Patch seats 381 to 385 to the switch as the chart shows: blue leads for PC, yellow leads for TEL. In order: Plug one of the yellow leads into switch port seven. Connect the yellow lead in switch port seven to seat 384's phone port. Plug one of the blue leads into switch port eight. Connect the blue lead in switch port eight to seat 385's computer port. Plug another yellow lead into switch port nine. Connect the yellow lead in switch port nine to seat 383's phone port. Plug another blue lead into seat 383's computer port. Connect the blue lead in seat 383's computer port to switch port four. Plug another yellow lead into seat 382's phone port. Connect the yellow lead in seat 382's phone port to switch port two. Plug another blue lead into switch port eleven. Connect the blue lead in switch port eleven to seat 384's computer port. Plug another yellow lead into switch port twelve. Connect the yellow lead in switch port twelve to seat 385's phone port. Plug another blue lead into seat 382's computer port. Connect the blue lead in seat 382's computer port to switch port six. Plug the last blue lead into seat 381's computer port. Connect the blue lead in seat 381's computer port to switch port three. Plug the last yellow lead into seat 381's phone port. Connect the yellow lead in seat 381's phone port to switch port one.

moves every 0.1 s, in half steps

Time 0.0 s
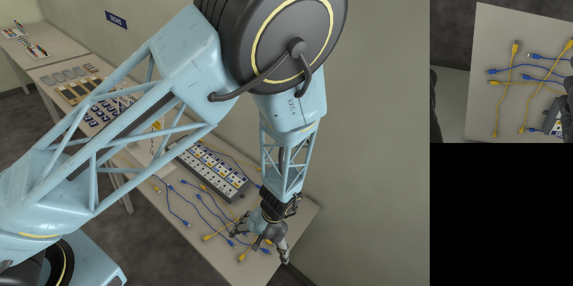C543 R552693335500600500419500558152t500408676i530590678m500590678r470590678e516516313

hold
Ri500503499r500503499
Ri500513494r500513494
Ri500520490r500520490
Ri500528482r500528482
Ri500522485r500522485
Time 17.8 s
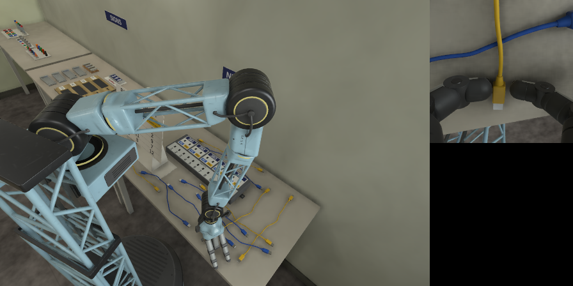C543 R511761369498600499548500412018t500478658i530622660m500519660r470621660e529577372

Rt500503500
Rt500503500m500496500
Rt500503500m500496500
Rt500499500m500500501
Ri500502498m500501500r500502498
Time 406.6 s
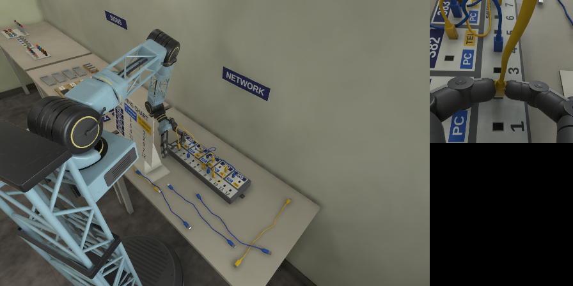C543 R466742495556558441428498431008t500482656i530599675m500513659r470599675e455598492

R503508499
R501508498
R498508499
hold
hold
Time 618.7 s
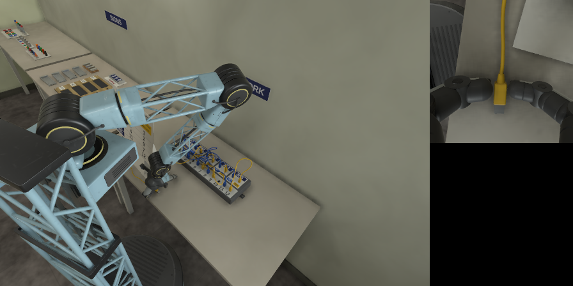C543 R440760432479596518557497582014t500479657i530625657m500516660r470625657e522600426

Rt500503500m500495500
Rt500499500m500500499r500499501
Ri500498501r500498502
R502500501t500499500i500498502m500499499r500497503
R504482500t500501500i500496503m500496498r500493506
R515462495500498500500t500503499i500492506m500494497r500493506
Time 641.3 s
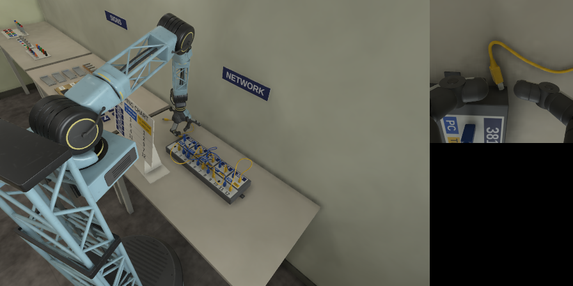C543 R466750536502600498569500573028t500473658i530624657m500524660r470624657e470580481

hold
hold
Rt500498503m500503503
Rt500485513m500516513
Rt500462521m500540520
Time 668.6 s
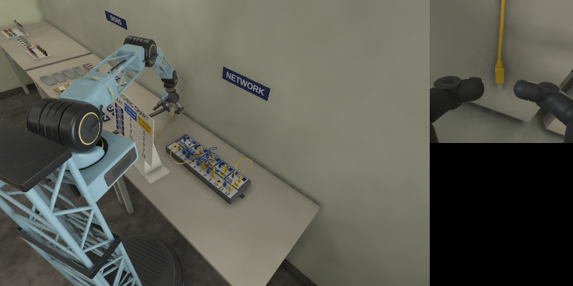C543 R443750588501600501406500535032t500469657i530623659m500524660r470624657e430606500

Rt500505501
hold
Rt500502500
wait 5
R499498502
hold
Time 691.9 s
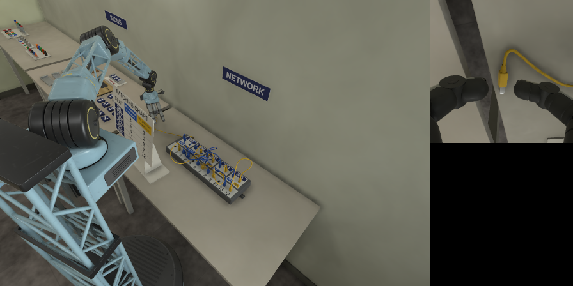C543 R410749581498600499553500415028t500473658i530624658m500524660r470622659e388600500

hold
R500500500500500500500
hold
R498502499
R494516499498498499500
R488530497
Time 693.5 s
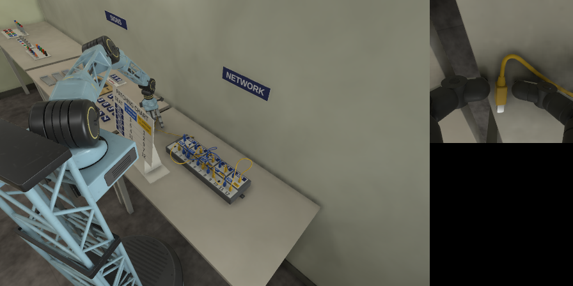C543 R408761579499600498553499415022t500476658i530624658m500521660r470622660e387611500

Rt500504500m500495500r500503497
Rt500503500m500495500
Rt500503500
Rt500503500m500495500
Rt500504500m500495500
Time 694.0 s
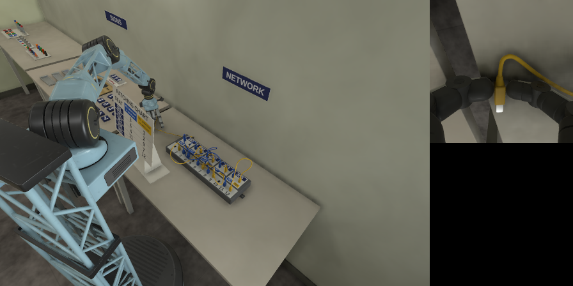C543 R408761579499600498553499415012t500480658i530624658m500514660r470621660e388610500

Rt500504500
Rt500500499m500499499
Rt500501498i500498502m500497498r500501499
Ri500495505r500498502
Rt500503499i500493506m500496498r500496503
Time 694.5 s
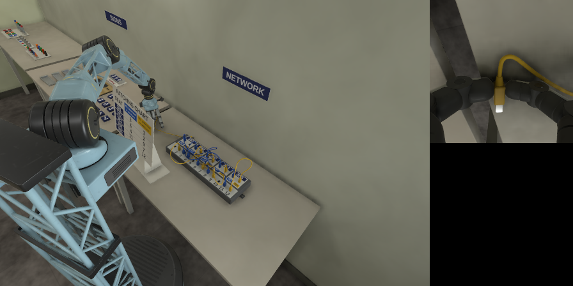C543 R408761579499600498553499415010t500481657i530621661m500513660r470619662e388610500

R500496500t500504498i500494505m500494497r500496503
R500486500t500507497i500493506m500490495r500495504
R500468500500498500500i500493505m500489495r500492506
R502440501501494498500t500507497i500493505r500492506
R502418504499490497500i500496503
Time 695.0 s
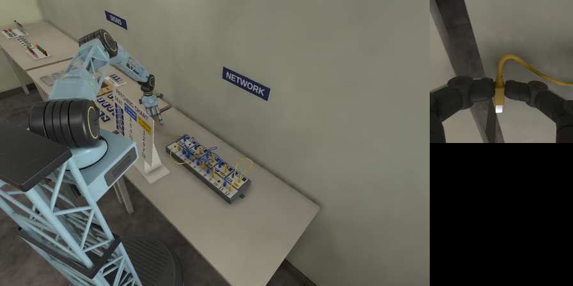C543 R409752579500600499555499416007t500482657i530608670m500512659r470610669e387604500

R501406505498486496500i500499500
R501406505496482495500i500501499
R504406505496482495500
R506404506496480495500i500496502
R503404506493478496500
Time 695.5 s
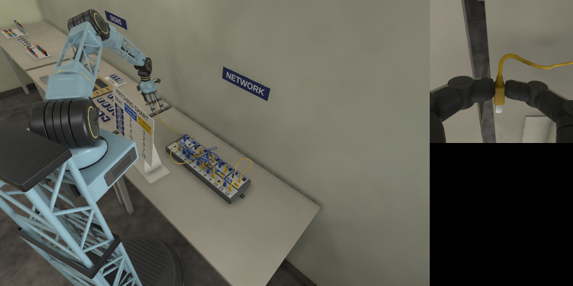C543 R410727581504600497568495427007t500482657i530606671m500512659r470608670e383585497

R500406507493478496500i500494503
R499408509494476494500i500494503
R501406510492472493500
R502406513491470492500i500495502
R502408517492468490500i500496502m500489494
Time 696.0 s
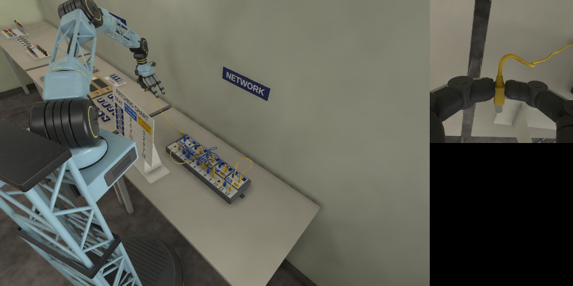C543 R410702584511599492583486446007t500482657i530598675m500512659r470608670e381572494

R498410520490464489500i500496502
R494408522489460487500
R495410525488458484500
R495412529488454481500
R493414533488452477500
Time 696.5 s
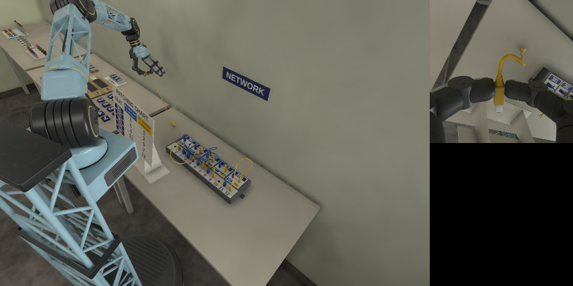C543 R409678590528595490594470483007t500482657i530595676m500512659r470608670e378567491

R490420533491450476500
R489428535492448474500
R487434539495448474500
R484444539499448474500
R480450542502448473500
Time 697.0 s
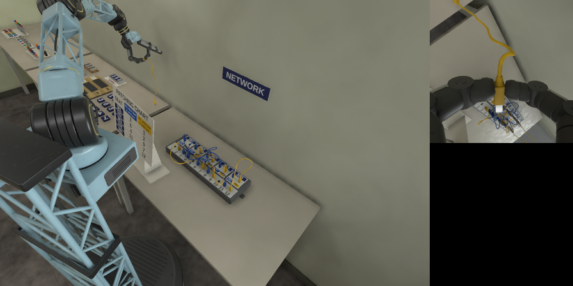C543 R406660601551586504582450528007t500482657i530595676m500512659r470608670e369565488

R479458541504446473500e443484471
R477466544508446475500
R474472545511446477500
R471476546513446478500
R471482546517446480500
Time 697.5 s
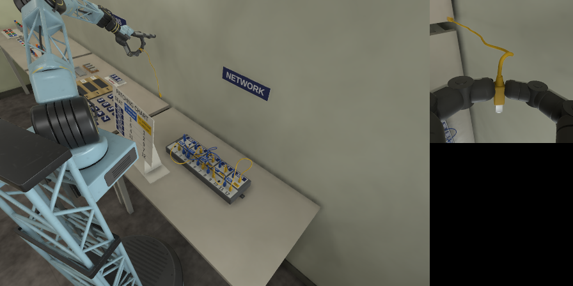C543 R400651614558572538547432556007t500482657i530595676m500512659r470608670e356560480

R467488548517446482500
R466492550521446484500
R469498542519452488500
R478502529514466492500
R487502518511480497500
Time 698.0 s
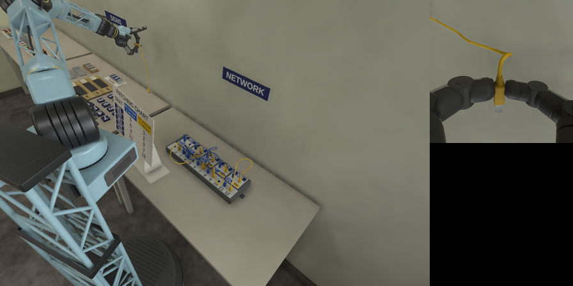C543 R392650625545559567515421559007t500482657i530595676m500512659r470608670e348558475

hold
hold
hold
hold
hold
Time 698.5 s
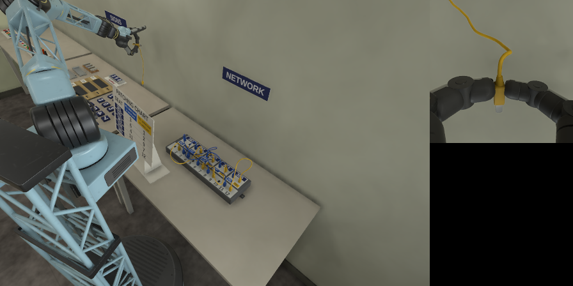C543 R391650626544558569514420558007t500482657i530595676m500512659r470608670e346559474

hold
hold
Re516490505
Re525482505
Re526480506
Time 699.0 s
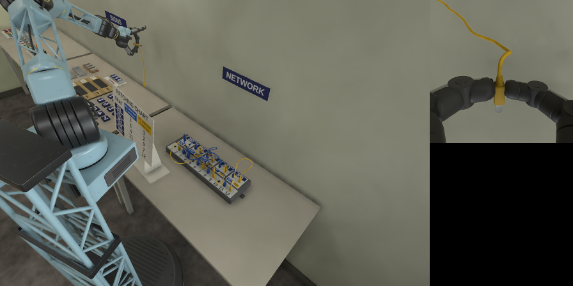C543 R391650626544557569514420558007t500482657i530595676m500512659r470608670e349557475

Re526482506
Re528484507
Re531482506
Re533482507
Re533484508
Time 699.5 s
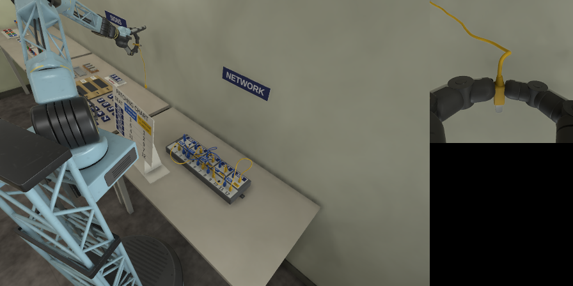C543 R391650626544557569514420558007t500482657i530595676m500512659r470608670e356553477

Re534484509
R500498500e538484511
Re541484510
Re542486511
Re545486510
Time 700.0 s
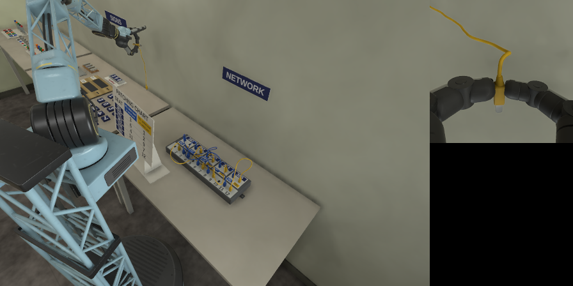C543 R391650626544557569514420558007t500482657i530595676m500512659r470608670e366549479

Re545488510
hold
hold
hold
R500498500
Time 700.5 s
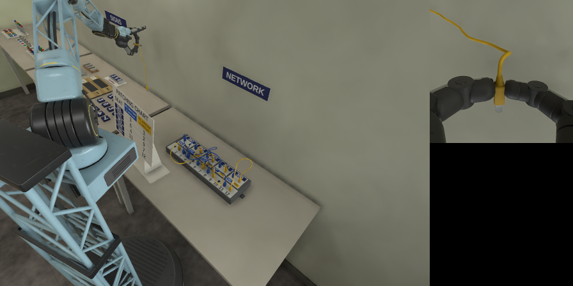C543 R391650626544558569515420558007t500482657i530595676m500512659r470608670e371548480

hold
hold
hold
hold
hold
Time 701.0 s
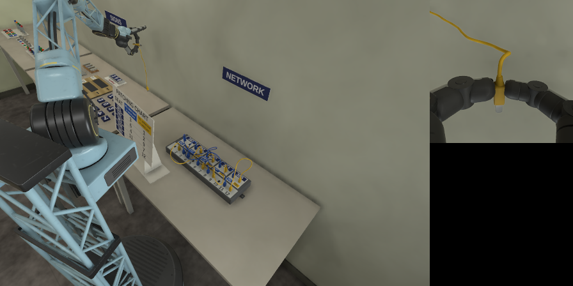C543 R391650626544558569515420558007t500482657i530595676m500512659r470608670e372548480

hold
hold
hold
hold
hold
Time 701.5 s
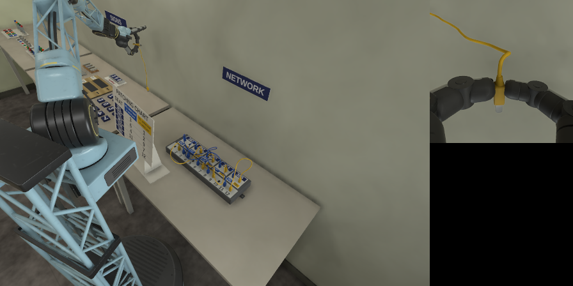C543 R392650626544558569515420558007t500482657i530595676m500512659r470608670e372548480

hold
hold
hold
hold
hold
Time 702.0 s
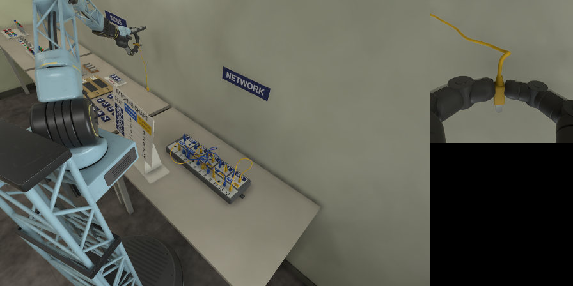C543 R392650626544558569515420558007t500482657i530595676m500512659r470608670e372548480

hold
hold
hold
hold
hold
hold
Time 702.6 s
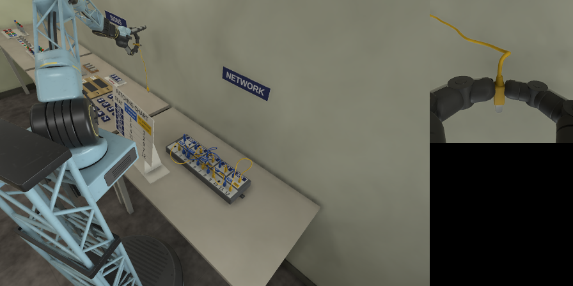C543 R392650626544558569515420558007t500482657i530595676m500512659r470608670e372548480

R499500502494490499500
R499500506488480497500
R499500509481470496500
R498500511479462497500
R496502511481456496500
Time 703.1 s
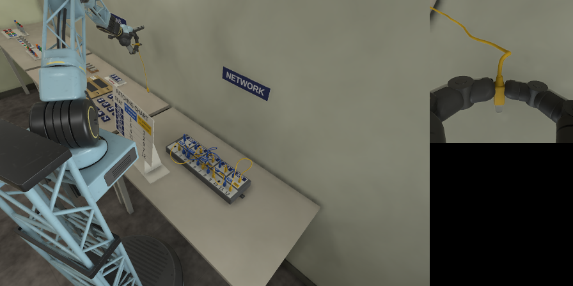C543 R390650628529566569497428570007t500482657i530595676m500512659r470608670e383545482

R493506512487450499500
R488510512494448506500
R489512510500448512500
R493514508507454516500
R498516503509460519500
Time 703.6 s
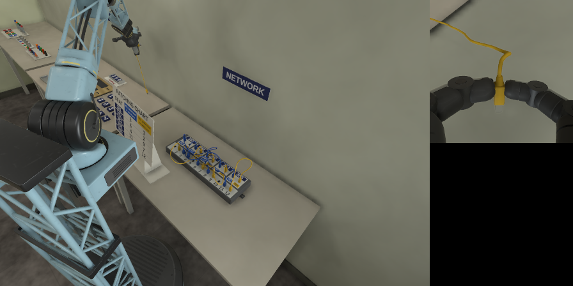C543 R387654631494567574471428563007t500482657i530595676m500512659r470608670e407543484

R503524499513464521500
R517530498518466524500e589534510
R526542492521470524500e562538513
R538548487523476525500
R546554481524482523500
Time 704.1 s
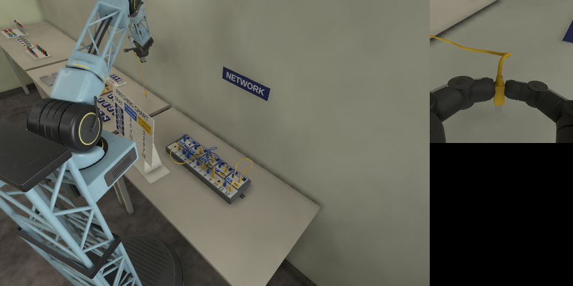C543 R392663629463550578473414543007t500482657i530595676m500512659r470608670e425551487

R555560474523486520500
R558566469516488516500
R553570464509488512500
R548570461507488508500
R547570460504490505500
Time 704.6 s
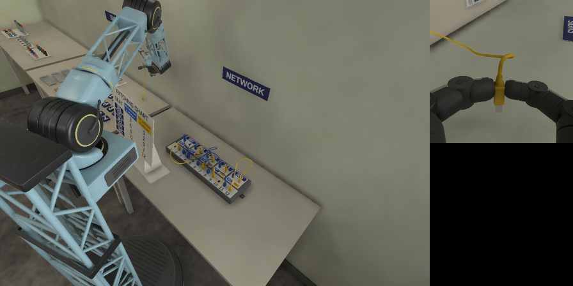C543 R405680620450537579479407530007t500482657i530595676m500512659r470608670e440565490

R545568459501490503500
R543566458497490501500
R543566458496490500500
R543568458496490500500
R543568458494490499500
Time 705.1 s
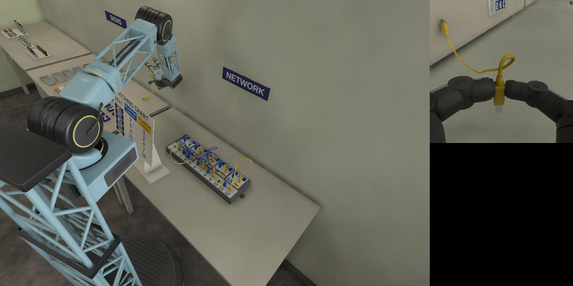C543 R416698609444538573477408530007t500482657i530595676m500512659r470608670e449576490

R540566459494490499500
R541566457492492498500
R541566457493492496500
R541566457493494496500
R541564457493494496500
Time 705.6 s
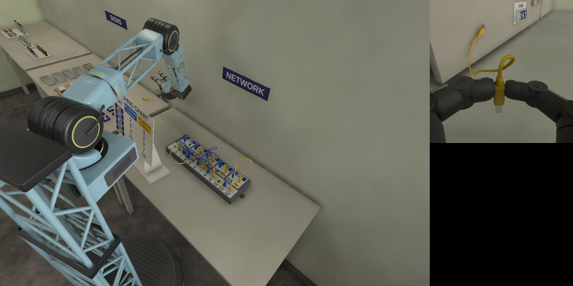C543 R427715597440544567472410534007t500482657i530595676m500512659r470608670e455586490

R544564456493494496500
R546562457493496496500
R544564456493496496500
R546562457494498494500
R547560456492498493500
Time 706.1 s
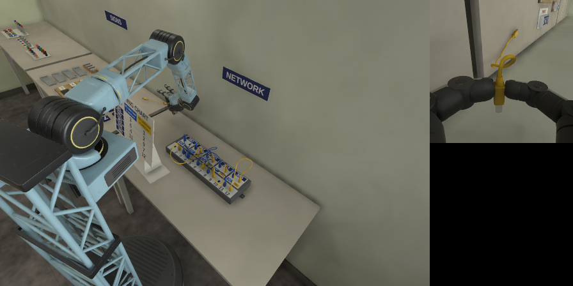C543 R439732586440550562467414538007t500482657i530595676m500512659r470608670e460596490

R550560455493500492500
R549558457495500493500
R545554459495502493500
R538542467495502493500
R525530477
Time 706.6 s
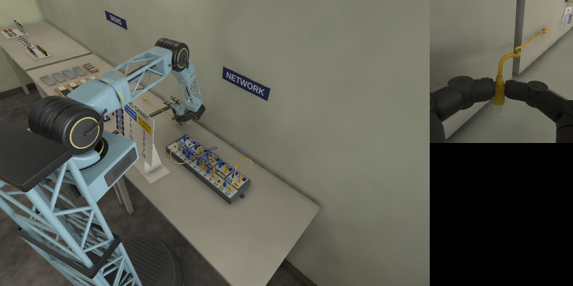C543 R450746575443557560462418542007t500482657i530595676m500512659r470608670e464603488

R513516489
R506506497498502499500
hold
hold
hold
Rt500504499m500494497
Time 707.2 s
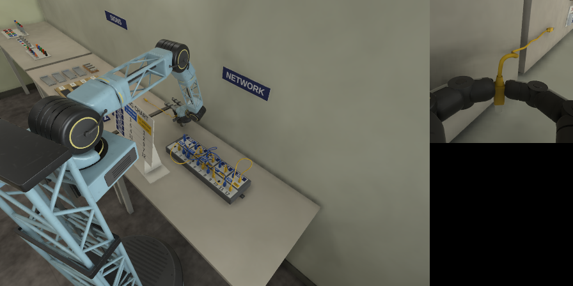C543 R451747575444558560462418543007t500482657i530595676m500512659r470608670e465604488

Rt500501500m500499500
Rt500499500m500501500
hold
Rt500499499m500500499
Rt500499499m500501499
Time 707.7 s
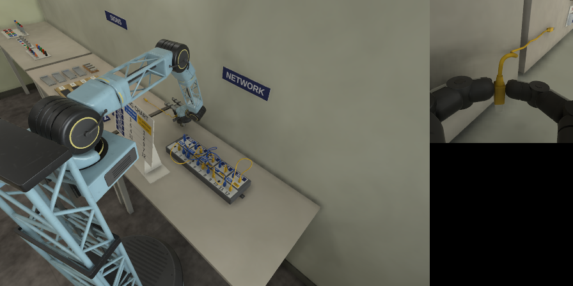C543 R451747575444558560462418543011t500480658i530595676m500514660r470608670e465604488

Rt500495499m500504499
Rt500491500i500514492m500511500r500508494
Rt500490500i500522487m500511500r500507495
Rt500495501i500523485m500507501r500507494
Ri500516489m500502500r500508493
